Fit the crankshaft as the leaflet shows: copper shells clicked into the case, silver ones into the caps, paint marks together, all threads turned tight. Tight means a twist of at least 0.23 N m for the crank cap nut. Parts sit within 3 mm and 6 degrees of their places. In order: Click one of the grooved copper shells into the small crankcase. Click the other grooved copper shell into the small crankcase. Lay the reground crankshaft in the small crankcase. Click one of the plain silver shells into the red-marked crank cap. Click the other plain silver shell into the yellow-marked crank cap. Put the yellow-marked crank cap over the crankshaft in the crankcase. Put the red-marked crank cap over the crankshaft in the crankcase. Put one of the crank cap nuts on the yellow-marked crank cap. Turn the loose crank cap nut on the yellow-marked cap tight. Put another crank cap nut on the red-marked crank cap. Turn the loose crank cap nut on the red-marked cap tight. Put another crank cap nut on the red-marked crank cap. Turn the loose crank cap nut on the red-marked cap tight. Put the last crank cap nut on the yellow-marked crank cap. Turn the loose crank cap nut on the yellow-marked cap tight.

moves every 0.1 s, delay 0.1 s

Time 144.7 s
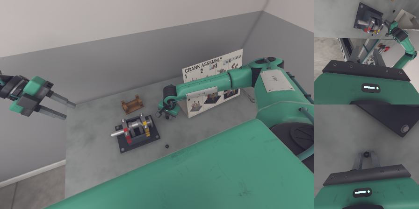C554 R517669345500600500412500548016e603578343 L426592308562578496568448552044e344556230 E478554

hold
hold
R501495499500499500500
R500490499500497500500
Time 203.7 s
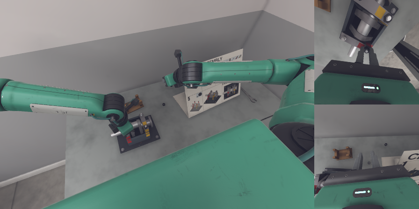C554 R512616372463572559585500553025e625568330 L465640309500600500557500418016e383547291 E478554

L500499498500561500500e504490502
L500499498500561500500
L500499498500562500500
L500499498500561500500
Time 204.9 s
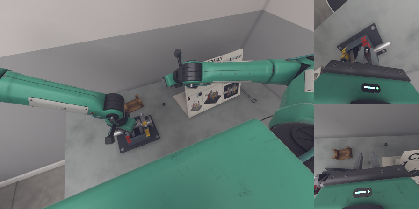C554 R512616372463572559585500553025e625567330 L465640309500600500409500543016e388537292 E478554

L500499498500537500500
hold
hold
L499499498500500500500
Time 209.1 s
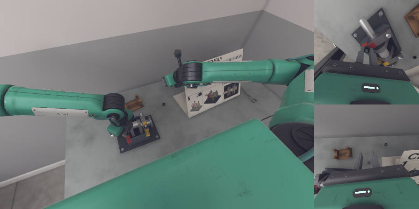C554 R512616372463572559585500553025e625567330 L466640309500600500545501590016e381553289 E478554

L500499499501524500500
L500499499500547500500
L500499499500559500500e502489502
L500499499500560500500
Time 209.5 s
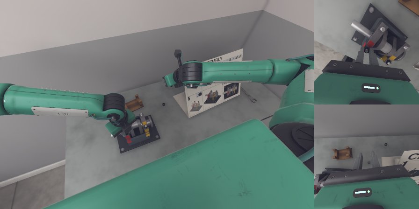C554 R512616372463572559585500553025e625567330 L466640309499600500578501562016e381552290 E478554

L500499499500561500500e503490502
L500499499500561500500
L500499499500561500500e504491502
L500499499500561500500
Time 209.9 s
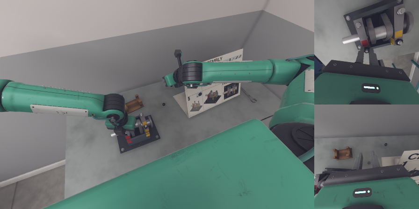C554 R512616372463572559585500553025e625567330 L465640309500600500598500480016e383548290 E478554

L500499499500561500500e504490502
L500499499500561500500
L501499499500561500500
L501499499500562500500e504491502
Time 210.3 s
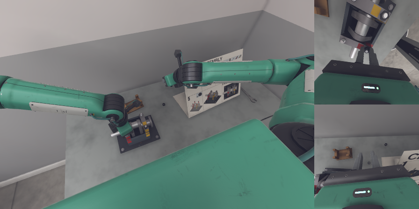C554 R512616372463572559585500553025e625567330 L465640309500600500548500412016e384544291 E478554

L501499498500561500500
L501499498500561500500
L501499498500561500500e505493502
L501499498500561500500
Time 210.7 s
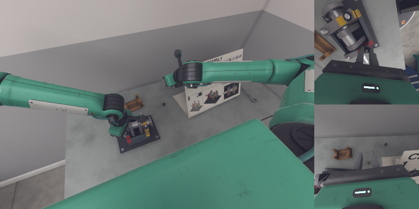C554 R512616372463572559585500553025e625567330 L465640309500600500463500407016e385541291 E478554

L500499498500561500500
L500499498500561500500e503494501
L500499498500561500500
L500499498500561500500
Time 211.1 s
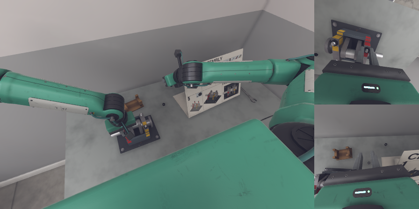C554 R512616372463572559585500553025e625567330 L465640309500600500405500468016e387538292 E478554

L500499498500561500500e506494502
L500499497500561500500
L500499497500561500500
L499499497500557500500
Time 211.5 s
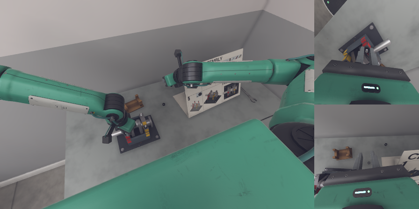C554 R512616372463572559585500553025e625567330 L465640309500600500414500552016e389535293 E478554

L499499498500537500500
L499499498500515500500e503497501
hold
hold
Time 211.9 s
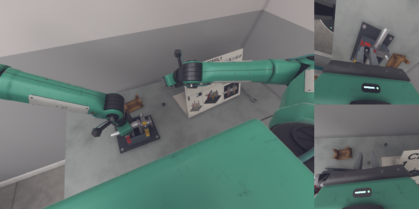C554 R512616372463572559585500553025e625567330 L465640309500600500445500584016e389534293 E478554

L499499498500499500510
L499499498501499500509
L499499498501498500500
L500499498500494500500
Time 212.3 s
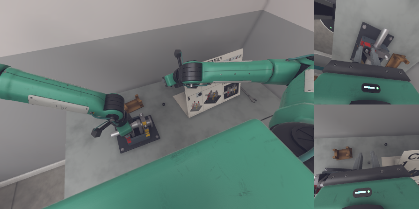C554 R512616372463572559585500553025e625567330 L465640309500600500445500583025e389533293 E478554

L500496499500476500500
L500492499500457500500
L499493499500446500500e497501498
L499497499500443500500e498502499
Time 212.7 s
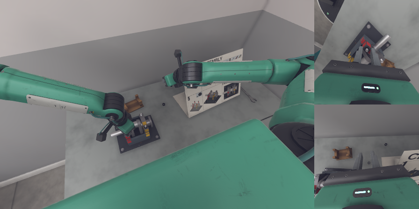C554 R512616372463572559585500553025e625567330 L465638309500600500415500553025e389534292 E478554

L500499499500442500500
L500499499500442500500
L499499499501441500500e496505499
L499500499501442500500
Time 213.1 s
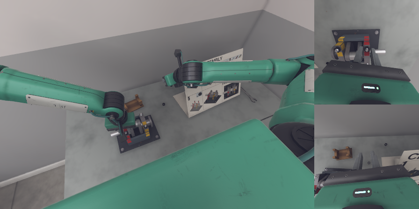C554 R512616372463572559585500553025e625567330 L465637309499600500404499473025e388535292 E478554

L500500498500442499500e497504499
L500500498500441499500
L499499499500441500500
L500499499501441500500
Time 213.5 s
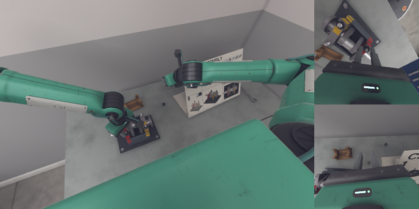C554 R512616372463572559585500553025e625567330 L465638309500600500455500411025e387536292 E478554

L500499499501441500500e499505500
L500499498500441500500
L499499498500442500500
L499500498501442500500e497507499
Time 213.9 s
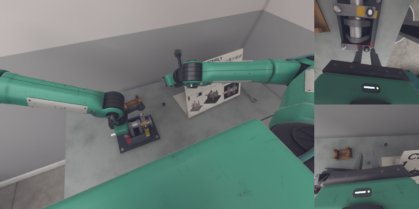C554 R512616372463572559585500553025e625567330 L465638309500600500537500407025e386539292 E478554

L499500499501442500500
L500500499501441499500e498507499
L500503499500441499500
L500506498500445500500
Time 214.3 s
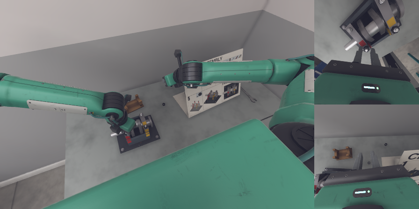C554 R512616372463572559585500553025e625567330 L465638309500600500594500465025e384542291 E478554

L499505499500465500500
L499502499
L500500498500498500500
hold
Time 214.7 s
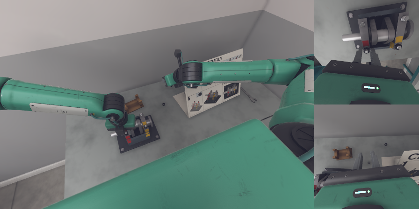C554 R512616372463572559585500553025e625567330 L465640309500600500600500506025e383546291 E478554

hold
L499499499
hold
L499499499500500500475
hold
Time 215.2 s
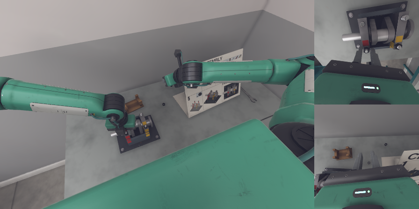C554 R512616372463572559585500553025e625567330 L465640309500600500600500506025e383546291 E478554

hold
hold
L500500499501513500500e502497501
L500500499500536500500
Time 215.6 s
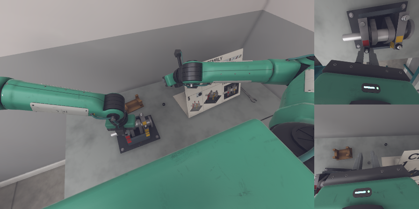C554 R512616372463572559585500553025e625567330 L465640309499600500600501505016e383546291 E478554

L500500499500554500500e504491502
L500500499500560500500
L500500499500561500500
L500500499500562500500e505494502
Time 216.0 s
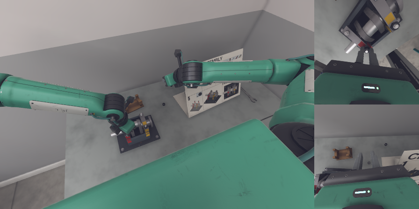C554 R512616372463572559585500553025e625567330 L465640309499600500577500436016e385542292 E478554

L500500498500562500500
L500500498500561500500
L500500498500560500500e505493502
L500500498500561500500
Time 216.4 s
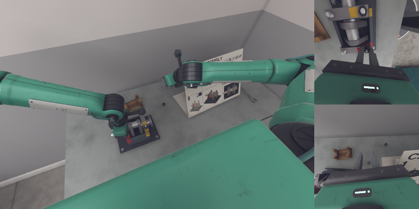C554 R512616372463572559585500553025e625567330 L465640309500600500500500400016e386540292 E478554

L500500498500561501500
L500499498500561501500
L500499498500561500500e504494501
L500499498500561500500
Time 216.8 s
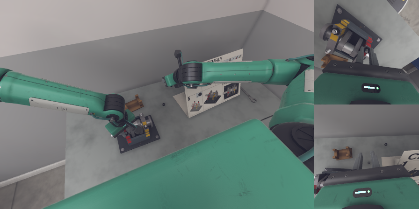C554 R512616372463572559585500553025e625567330 L465640309500600500423500436016e388537292 E478554

L500499498500561500500
L500499498500561501500e505495502
L500499498500562501500
L500499498500561501500
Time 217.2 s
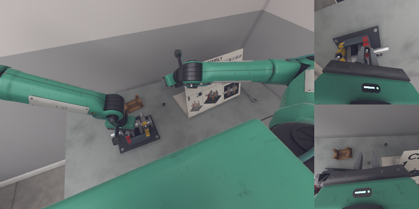C554 R512616372463572559585500553025e625567330 L465640309500600501402500518016e389534293 E478554

L500499498500554501500e503496501
L499499498500542501500
L499499498500527500500
L499499498500513500500
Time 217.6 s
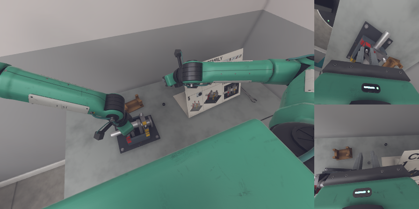C554 R512616372463572559585500553025e625567330 L465640309500600500435499576016e390532293 E478554

hold
hold
hold
R500494497 L500499498500501500512
R500489495
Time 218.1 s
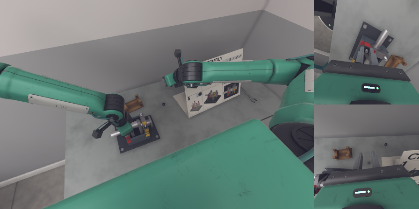C554 R512615372463572559585500553025e625567330 L465640309500600500440500580016e390532293 E478554

R502481492 L500495498
R503474490 L499490499500500500500
R503468490 L498481500500496500500
R502466491 L495474500500490500500e494482491
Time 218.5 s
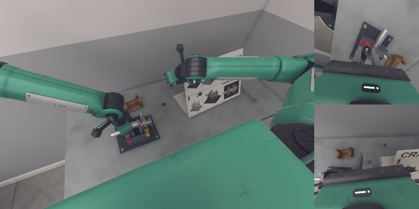C554 R513607369463572559585500553025e626565329 L465637309500600500440500580028e390531293 E478554

R501463492 L490469502500479500500e491478487
R500461493 L483468505500469500500e485479482
R500462495 L475472508500460500500e481483479
R500464496 L470476511500454500500e478486477
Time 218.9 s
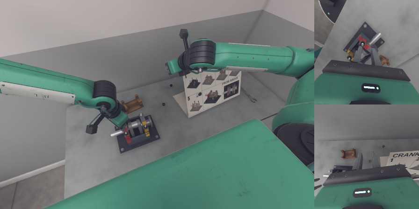C554 R514592367463572559585500553025e627560329 L460625311499600500417499555028e386523287 E478554

R499471496 L465482513500451500500e478488477
R499481497 L463487513500452500500e480491478
R500490498 L462491514500451500500e481493479
L462495513500452500500e483496481
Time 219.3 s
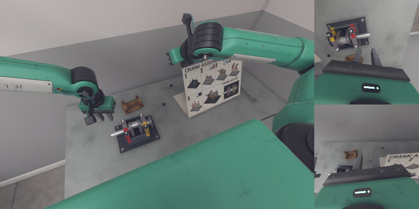C554 R514582366463572559585500553025e627556330 L446618316500600500401500489028e377517278 E478554

L463499513501454500500e486498484
L466502512501457500500
L474503509500467500500e488510491
L483503505500478500500e488516494
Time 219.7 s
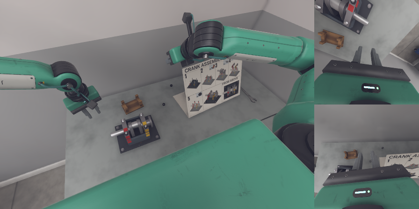C554 R514582366463572559585500553025e627556330 L432618322500600500427500431028e371516270 E478554

L491502502500489500500e492512497
Le497506500
hold
hold
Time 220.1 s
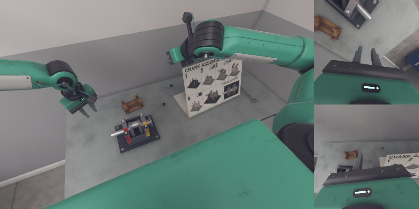C554 R514582366463572559585500553025e627556330 L429619323500600500438500422028e368520268 E478554

hold
hold
L500500498
R500499499 L501500498
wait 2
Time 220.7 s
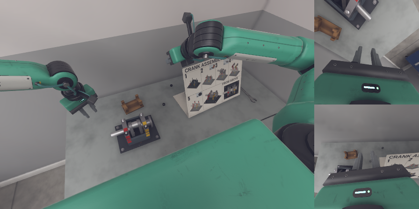C554 R514582366463572559585500553025e627556330 L429619323500600500438500422028e368520268 E478554

hold
hold
Le493515499
Le487529497
Le484540496
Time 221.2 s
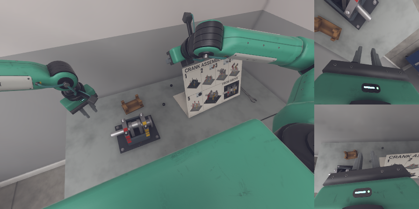C554 R514582366463572559585500553025e627556330 L429619323500600500438500422028e366522268 E478554

Le485540495
Le489538496
Le492538497
Le492539496
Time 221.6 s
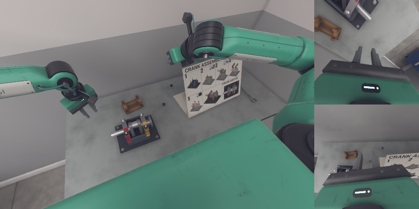C554 R514582366463572559585500553025e627556330 L429619323500600500437500422028e361537266 E478554

Re500498501 Le494540497
L499500498e497531498
Le500516499
hold
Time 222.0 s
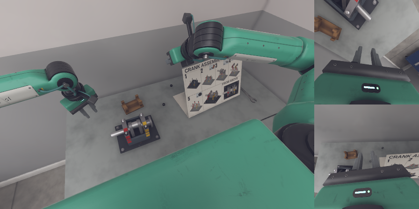C554 R514582366463572559585500553025e627556330 L429619323500600500438500422028e358552264 E478554

hold
hold
hold
B500499496
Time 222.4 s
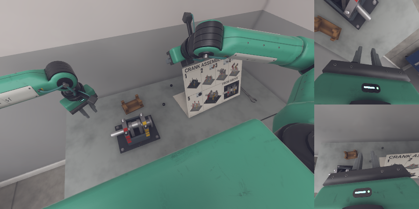C554 R514582366463572559585500553025e627555330 L429619323500600500437500422028e358553264 E478554

B501497486
B502493471
B503489456
L503499500500500501500 B504486443
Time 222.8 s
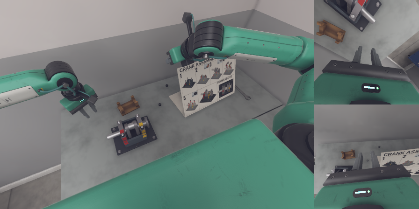C554 R515582367464572560585499553025e626556332 L429619323501600500437500422028e358553262 E478554

B504484434
B504482428
B504481425
B505482426
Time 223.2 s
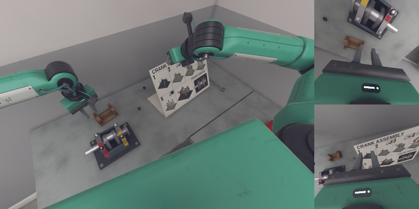C554 R514582366463572559585500553025e623555332 L429619323500600500437500422028e356553259 E478554

L500499499 B504484432
B504486440
R498499498500500500500 B503488452
R498498497 B502492466
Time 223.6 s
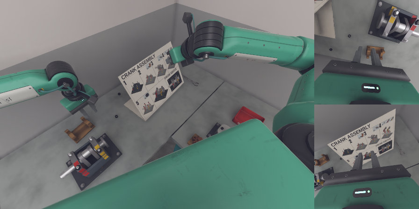C554 R514582366463572559585500553025e624555331 L429619323499600500437499422028e356553261 E478554

B501496482
hold
hold
hold
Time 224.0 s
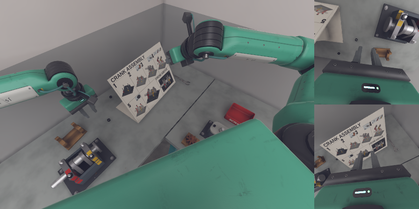C554 R514582366463572559585500553025e626555330 L429619323499600500437500422028e357553264 E478554

hold
hold
hold
hold
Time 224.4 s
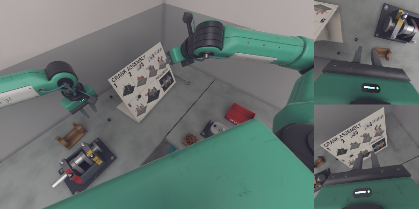C554 R514582366463572559585500553025e627555329 L429619323500600500437500422028e358553264 E478554

hold
L499496507500494500500
L499493517500486500500
L498491532500475500500
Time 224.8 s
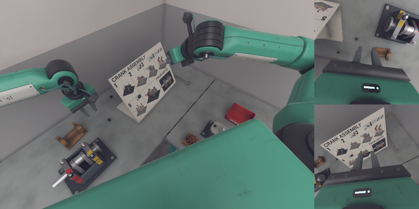C554 R514582366463572559585500553025e627555330 L429618326500600500442500419028e358553265 E478554

L497492545500465500500
L496496554501459500500
L496503556501457500500
L496511557501456500500
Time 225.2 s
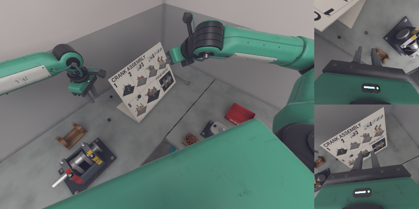C554 R514582366463572559585500553025e627555329 L427616345500600500489500401028e365553274 E478554

L496518555501457500500
L496525553501461500500e535515531
L496532548501469500500e537516530
L497539543501479501500e539522527
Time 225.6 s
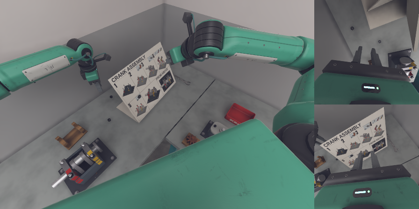C554 R514582366463572559585500553025e627556329 L426625368501600499545499411028e377557286 E478554

L497546537501488501500
L497550529
L497553521
L498549513
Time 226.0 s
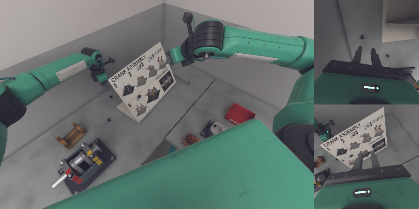C554 R514582366463572559585500553025e627555329 L425644382500600499558499419028e393567296 E478554

L499541507
L499527502
L499515500
L498505499
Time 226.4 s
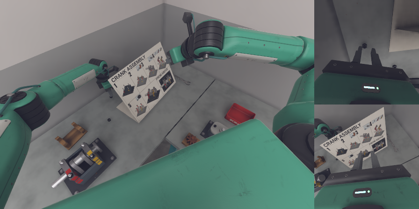C554 R514582366463572559585500553025e627555329 L425659386500600500558500419028e403577298 E478554

hold
L500499498
hold
hold
L498504498500496500500
